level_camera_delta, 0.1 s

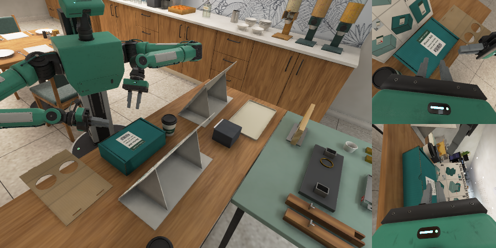R -314 613 717, 98 20 10, 21 -97 -14, 12. L -201 555 786, -6 76 -65, -100 0 10, 30. Base. Camera 1529, 5 63 77, 100 -8 0

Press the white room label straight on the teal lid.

R500500500500500500500 L500499501500500500500 B500500500
